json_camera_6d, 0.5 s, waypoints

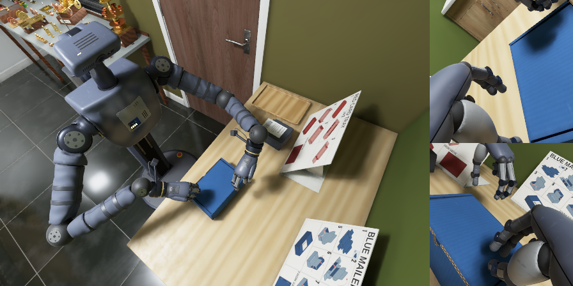R -90 200 886, 46 30 84, 89 -10 -45, 9, tips 15 35 125, 24 59 126, 6 59 125, -10 40 66, -22 40 59. L 114 158 891, 8 67 74, 56 -64 52, 66, tips 15 -8 124, 23 -85 125, 6 -92 125, -10 -40 66, -21 -39 59. Base. Camera 969, -9 -53 -84
{"right": {"position": [-0.090, 0.200, 0.886], "rotation": [0.054, -0.948, 0.313, 0.888, -0.098, -0.449], "gripper": 0.009, "thumb": [0.015, 0.035, 0.125], "index": [0.024, 0.059, 0.126], "middle": [0.006, 0.059, 0.125], "ring": [-0.010, 0.040, 0.066], "little": [-0.022, 0.040, 0.059]}, "left": {"position": [0.114, 0.158, 0.891], "rotation": [-0.823, -0.372, 0.429, 0.562, -0.642, 0.521], "gripper": 0.066, "thumb": [0.015, -0.008, 0.124], "index": [0.023, -0.085, 0.125], "middle": [0.006, -0.092, 0.125], "ring": [-0.010, -0.040, 0.066], "little": [-0.021, -0.039, 0.059]}, "base": [0.000, 0.000, 0.000]}

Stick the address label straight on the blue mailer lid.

{"right": {"position": [-0.065, 0.212, 0.860], "rotation": [-0.262, -0.863, 0.431, 0.897, -0.383, -0.222], "gripper": 0.000, "thumb": [0.017, 0.048, 0.119], "index": [0.023, 0.051, 0.123], "middle": [0.006, 0.052, 0.123], "ring": [-0.010, 0.040, 0.064], "little": [-0.021, 0.040, 0.057]}, "left": {"position": [0.139, 0.074, 0.934], "rotation": [-0.934, -0.100, 0.342, 0.339, -0.545, 0.766], "gripper": 0.036, "thumb": [0.015, -0.021, 0.124], "index": [0.023, -0.071, 0.125], "middle": [0.006, -0.073, 0.125], "ring": [-0.010, -0.040, 0.066], "little": [-0.021, -0.039, 0.059]}, "base": [0.000, 0.000, 0.000]}
